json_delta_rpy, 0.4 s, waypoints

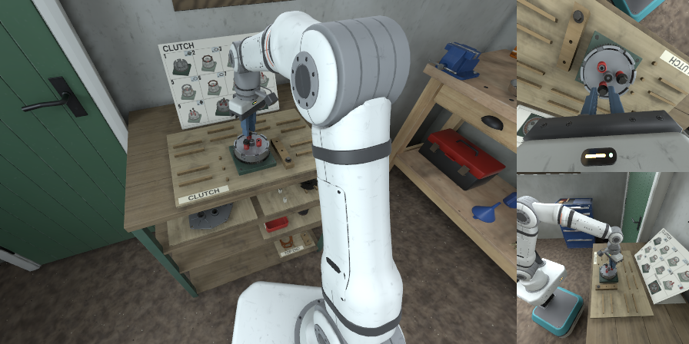R 567 242 116, 0 0 -100, -84 54 0, 20. Camera 1 157 569, 65 6 -76, 10 -100 0

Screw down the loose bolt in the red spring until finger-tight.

{"arm": {"position": {"x": 0.2, "y": 0.1, "z": 1.9}, "rotation": {"roll": 0.0, "pitch": 0.0, "yaw": 41.7}}}
